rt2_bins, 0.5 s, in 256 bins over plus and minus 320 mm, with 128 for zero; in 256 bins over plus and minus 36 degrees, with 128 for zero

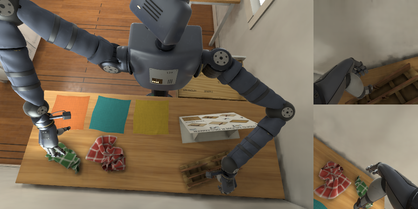R 416 -447 497, 0 0 -100, 100 0 0, 96, tips 15 -12 123, 21 106 124, 4 106 125, -13 107 122, -28 104 102. L 593 342 310, 1 0 -100, -95 -32 -1, 36, tips 15 -21 124, 21 -72 125, 4 -73 125, -12 -73 122, -28 -75 109. Base. Camera 441 -22 1202, -30 0 -95, -4 100 1

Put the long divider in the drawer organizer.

0 128 128 128 128 128 128 0 128 128 128 128 128 128 128 128 128 128 128 128 128 128 128 128 130 122 128 128 128 159 128 128 128 128 128 128 128 128 128 128 128 128 128 128 128 128 128 128
